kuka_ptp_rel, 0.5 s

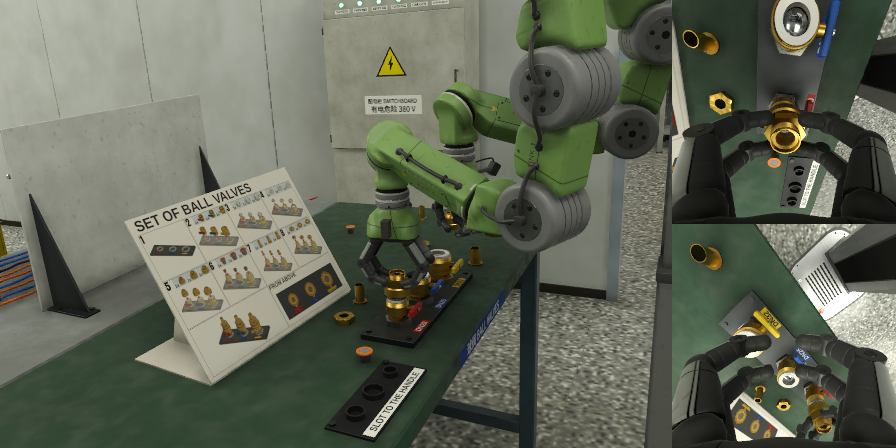R joints -22 -42 44 106 127 139 7, 296 -112 130, -1 0 -100, -78 62 0, 23, tips 19 -20 131, 18 19 131, -18 19 131, -18 -19 130. L joints -23 -10 8 111 127 139 155, 355 80 88, 0 0 -100, -100 -9 0, 23, tips 19 21 130, 18 -18 130, -18 -18 130, -18 19 131. Torso joints 847. Base. Camera -83 1045 532, 48 -83 -29, -88 -48 -8

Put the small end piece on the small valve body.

R: GRIP(23.4)
L: PTP_REL {A1 0.26, A2 0.65, A3 -1.36, A4 -1.00, A5 2.30, A6 -3.21, A7 2.04}
L: GRIP(8.1)
